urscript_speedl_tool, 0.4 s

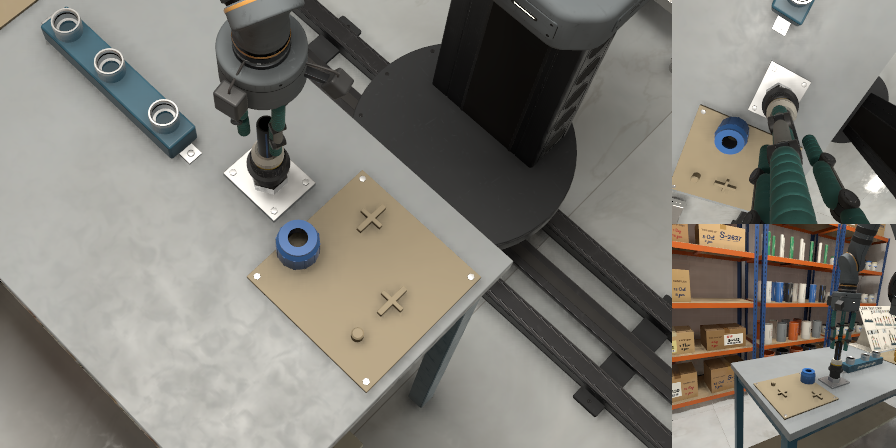R -48 1246 626, 0 100 -1, -44 0 90, 40. Camera 1404, 3 93 37, 100 -3 0

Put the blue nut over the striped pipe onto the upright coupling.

speedl(in_tool([0.006, -0.083, -0.097, -0.01, 0.00, -0.55]), a=5)
rq_move(160)
